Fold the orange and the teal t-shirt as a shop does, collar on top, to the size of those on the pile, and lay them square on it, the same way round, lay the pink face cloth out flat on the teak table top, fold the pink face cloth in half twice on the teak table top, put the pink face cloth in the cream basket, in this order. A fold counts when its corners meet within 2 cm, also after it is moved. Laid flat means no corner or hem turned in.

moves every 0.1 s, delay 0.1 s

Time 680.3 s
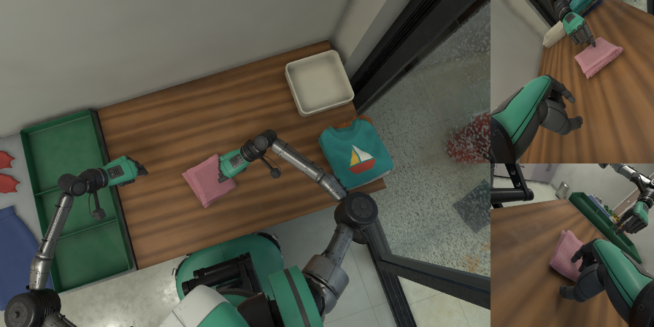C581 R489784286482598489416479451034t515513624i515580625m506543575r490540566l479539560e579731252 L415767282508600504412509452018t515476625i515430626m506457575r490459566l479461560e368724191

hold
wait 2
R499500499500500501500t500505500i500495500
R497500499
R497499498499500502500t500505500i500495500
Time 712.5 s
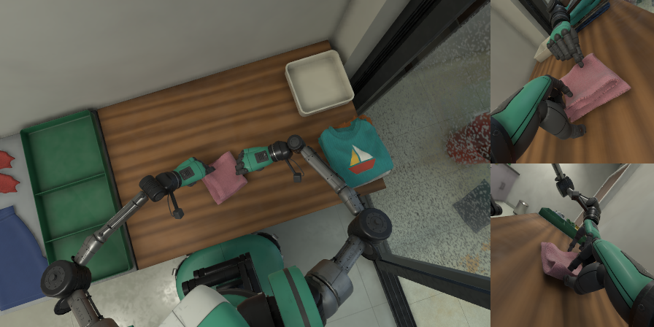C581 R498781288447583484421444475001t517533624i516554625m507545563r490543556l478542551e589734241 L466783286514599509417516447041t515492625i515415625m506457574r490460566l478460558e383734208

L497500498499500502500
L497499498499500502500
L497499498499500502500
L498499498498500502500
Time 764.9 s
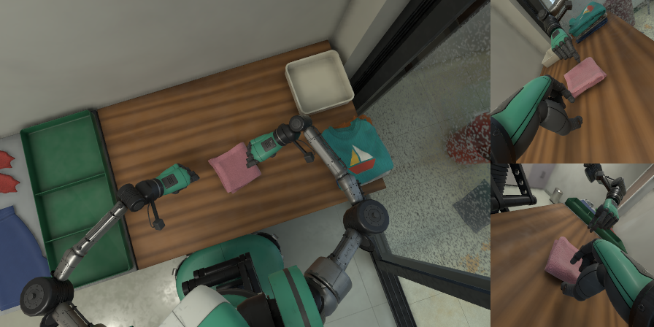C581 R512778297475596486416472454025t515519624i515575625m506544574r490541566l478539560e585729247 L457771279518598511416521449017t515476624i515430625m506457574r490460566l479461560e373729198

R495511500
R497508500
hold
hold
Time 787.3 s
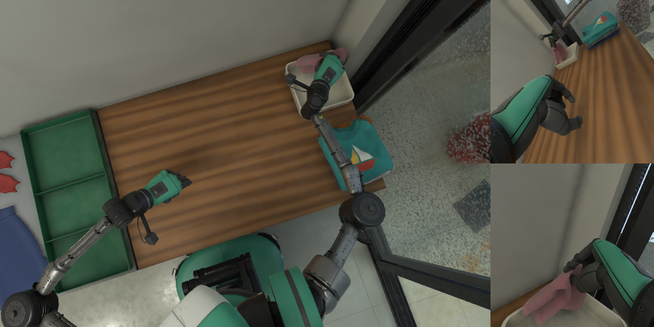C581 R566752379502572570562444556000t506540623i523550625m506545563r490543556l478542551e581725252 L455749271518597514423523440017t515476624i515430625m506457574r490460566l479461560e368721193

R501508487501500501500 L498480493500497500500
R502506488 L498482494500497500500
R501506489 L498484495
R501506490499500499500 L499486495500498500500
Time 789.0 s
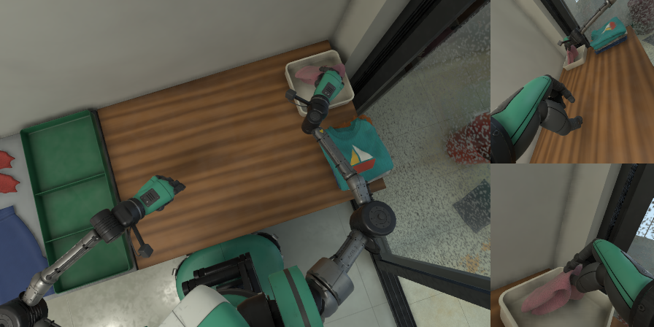C581 R567759369502573569562445556000t506540623i523550625m506545563r490543556l478542551e588725246 L453736267518597516428524435017t515476624i515430625m506457574r490460566l479461560e365715189

R501499500
hold
hold
hold
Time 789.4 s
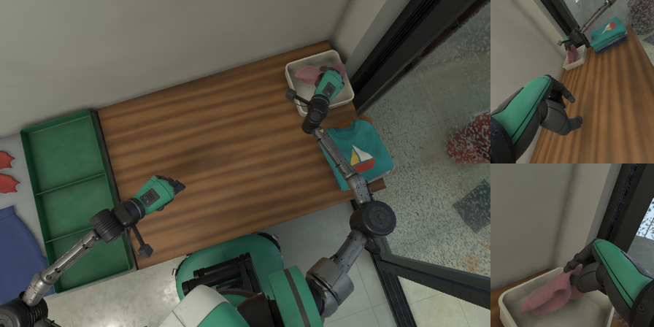C581 R567758369502573569562445556000t506540623i523550625m506545563r490543556l478542551e588725246 L453736267518597516428524435017t515476624i515430625m506457574r490460566l479461560e365715189

L500499500
hold
R500500498
R500502496499501501500
R500503494499502501500
R500504492499503502500
R500506491498504502500
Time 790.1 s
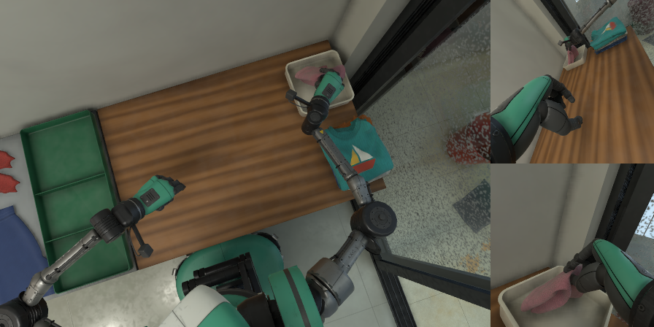C581 R567759368502573568563446556000t506540622i523550625m506545563r490543556l478542551e589725246 L453736267518597516428524435017t515476624i515430625m506457574r490460566l479461560e365715189

R500507490498504503500
R500508491497504502500
R500509491496503502500
R499510491495502501500
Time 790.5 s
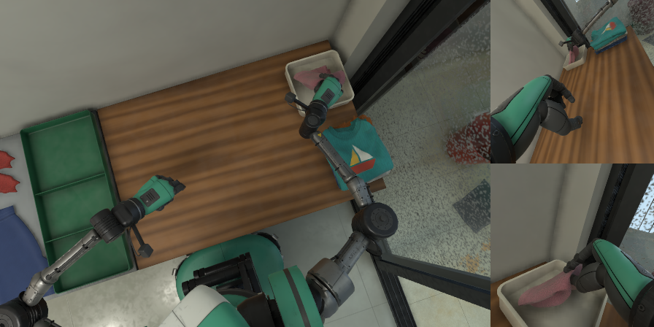C581 R568762364503575566568450554000t506540622i523549625m506545563r490543556l478542551e589725245 L453736267518597516428524435017t515476624i515430625m506457574r490460566l479461560e365715189

R500510491494502501500
R500510492493501500500
R499510494494501500500e500497501
R499509495495501500500
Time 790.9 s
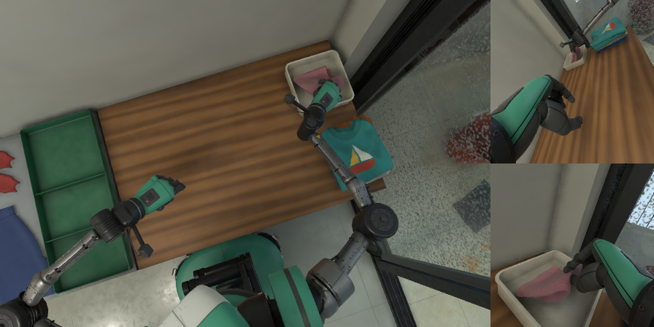C581 R567767361504580559570455556000t505540622i523549625m506545563r490543556l478542551e590726244 L453736267518597516428524435017t515476624i515430625m506457574r490460566l479461560e365715189

R500507496496501500500
R500504498497500500500
R500502499
hold
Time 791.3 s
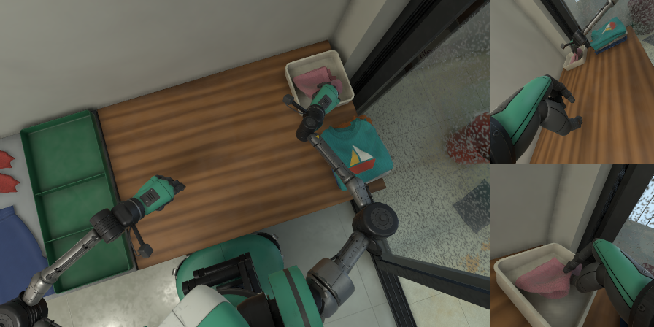C581 R567770359505584555570458558000t505539623i523549625m506545563r490543556l478542551e589725245 L453736267518597516428524435017t515476624i515430625m506457574r490460566l479461560e365715189

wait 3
R500496502
R500492504500499500500t510510497i496489495
R500488506500498500500t510509498i496490496
R500487507499498499500
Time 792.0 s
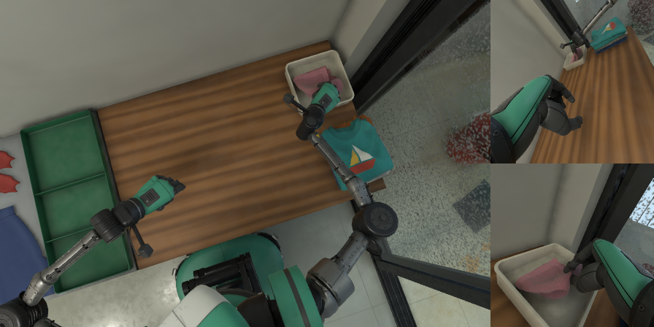C581 R567769360504584555570458558000t505539622i521549625m506545563r490543556l478542551e589725245 L453736267518597516428524435017t515476624i515430625m506457574r490460566l479461560e365715189

R500484509499498499500t513509499i500490496
R499482510500497499500i501489496
R499480511499497499500t514511499
R498479511497497499500
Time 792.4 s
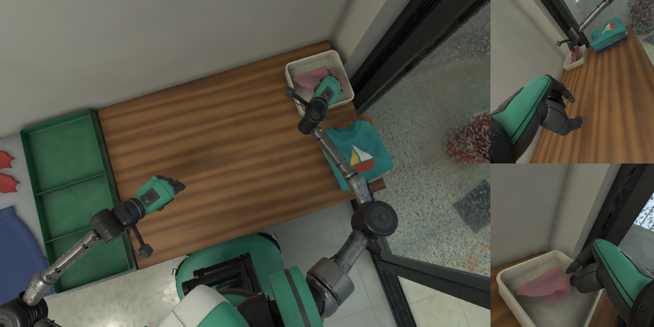C581 R567763363503584554567458561000t502538622i517549625m506545563r490543556l478542551e588724246 L453736267518597516428524435017t515476624i515430625m506457574r490460566l479461560e365715189

R498477512496497499500
R498478511496496498500
R499479511496497498500
R499481510496497498500
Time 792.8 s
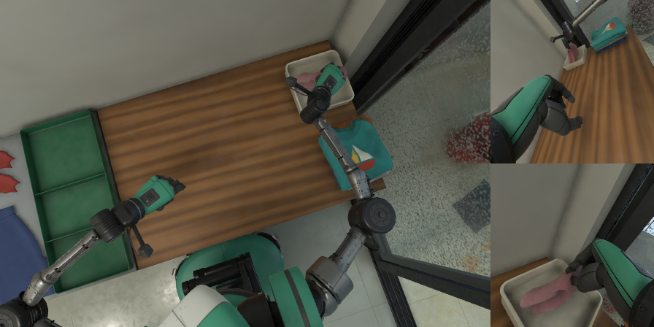C581 R566754368502587550563460566000t502538623i518550625m506545563r490543556l478542551e586722249 L453736267518597516428524435017t515476624i515430625m506457574r490460566l479461560e365715189

R499483508497498499500
R498487506498498499500
R499491504499499499500
hold
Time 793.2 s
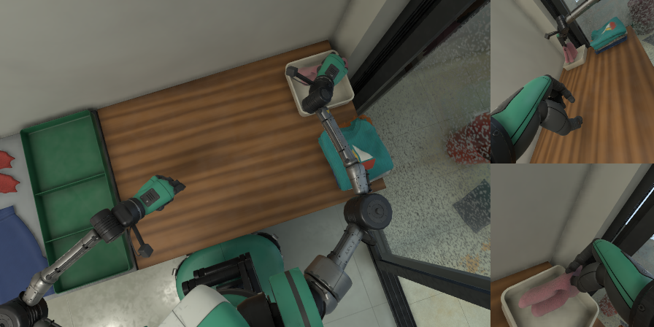C581 R566748371503589546560462570000t502538623i518550625m506545563r490543556l478542551e583720252 L453736267518597516428524435017t515476624i515430625m506457574r490460566l479461560e365715189

hold
R500500499
hold
hold
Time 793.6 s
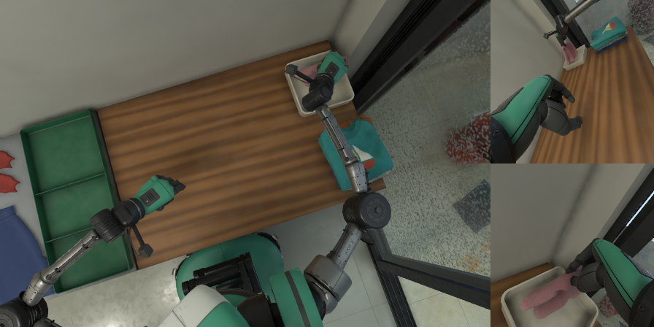C581 R566747372503589546560462571000t502538623i518550625m506545563r490543556l478542551e583720253 L453736267518597516428524435017t515476624i515430625m506457574r490460566l479461560e365715189

hold
hold
hold
hold
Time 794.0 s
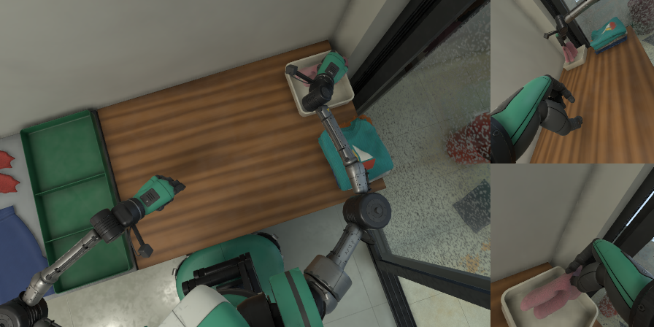C581 R566747371503589546560462571000t502538623i518550625m506545563r490543556l478542551e583720252 L453736267518597516428524435017t515476624i515430625m506457574r490460566l479461560e365715189

hold
hold
hold
hold
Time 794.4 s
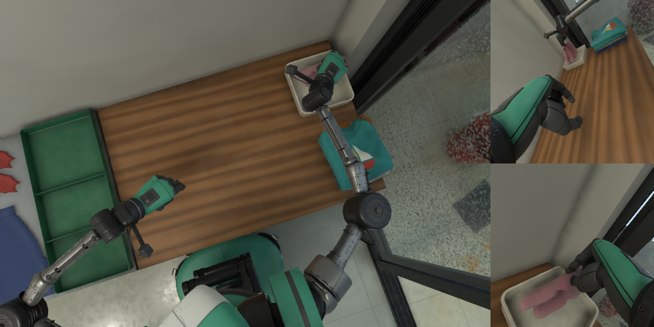C581 R566747371503589546560462571000t502538623i518550625m506545563r490543556l478542551e583720252 L453736267518597516428524435017t515476624i515430625m506457574r490460566l479461560e365715189

hold
hold
hold
hold
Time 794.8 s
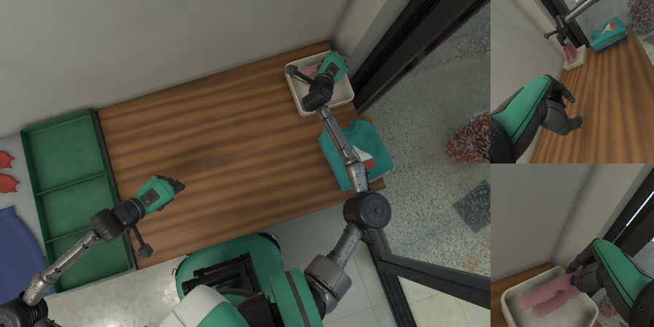C581 R566747371503589546560462571000t502538623i518550625m506545563r490543556l478542551e583720252 L453736267518597516428524435017t515476624i515430625m506457574r490460566l479461560e365715189

hold
hold
hold
hold
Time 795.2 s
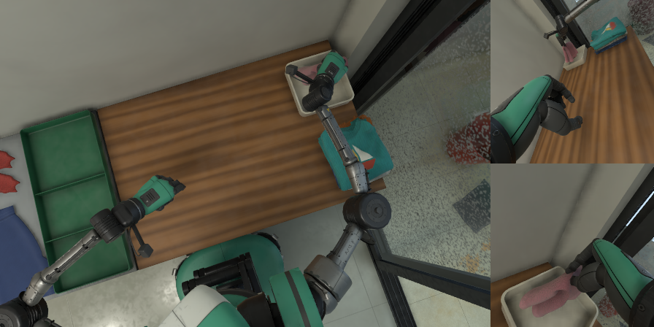C581 R566747371503589546560462570000t502538623i518550625m506545563r490543556l478542551e583720252 L453736267518597516428524435017t515476624i515430625m506457574r490460566l479461560e365715189

R500495501499499500500 L499501499
R500491501 L498501499
R499487501500498500500 L498502499
R498487501500498499500 L497502498
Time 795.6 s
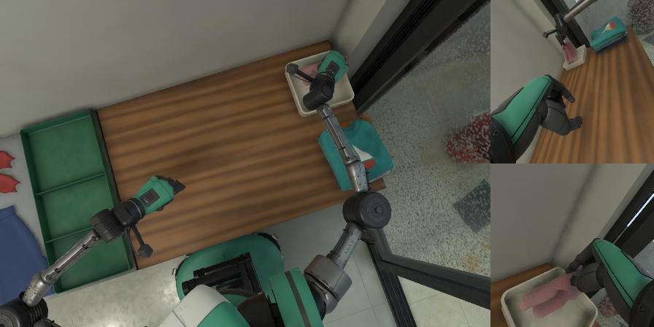C581 R566745372503589545559462571000t502538623i518550625m506545563r490543556l478542551e582719253 L453736267518597516428524435017t515476624i515430625m506457574r490460566l479461560e365715189

R498486501500497499500t513511498e501492501 L497503498
R497485500499497500500 L496503498500501500500
R498484500499497500500 L496503498
R497485500499497500500 L496503497
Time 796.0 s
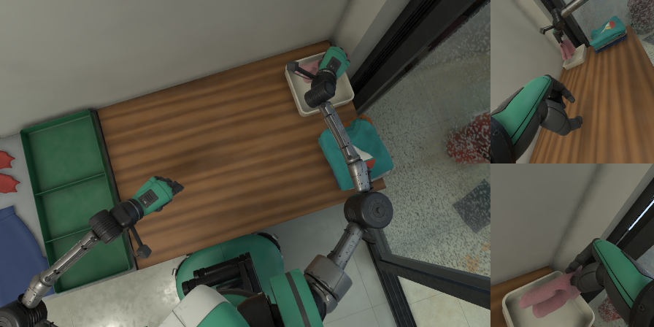C581 R565740372502589545556462574000t502538623i518550625m506545563r490543556l478542551e583717253 L451737266518597516428524435017t515476624i515430625m506457574r490460566l479461560e365715187

R496485499500497499500 L496504497
R495486499500497499500 L495505497
R494487498499497499500 L494505497500501500500
R494490498499496499500 L493505497
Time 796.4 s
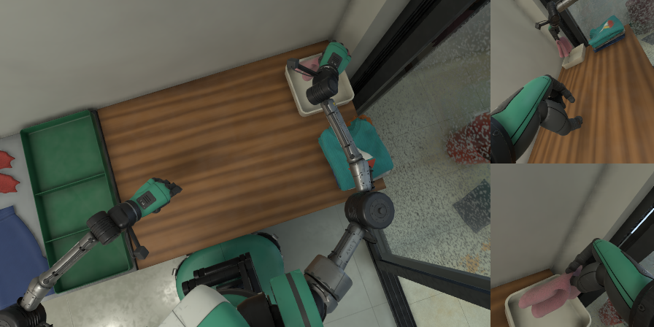C581 R563734372501590544553462576000t503538623i518550625m506545563r490543556l478542551e583715253 L450739265518597516428524435017t515476624i515430625m506457574r490460566l479461560e364716185

R492492497499493500500 L493505497
R491495496499491500500 L493506497500501500500
R487496492499488500500 L493506496
R481497488499486500500 L492507496
